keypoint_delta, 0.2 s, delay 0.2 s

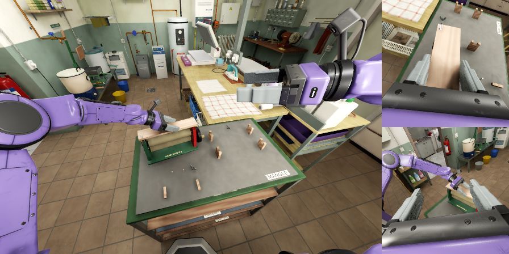R 127 132 277, -88 25 40, 43 5 90, 94. L -85 449 487, 77 56 30, 36 0 -93, 59. Base. Camera 1501, 0 69 72, 100 0 0

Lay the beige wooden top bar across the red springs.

R500500500 L501504500495501508502501491 B500500500
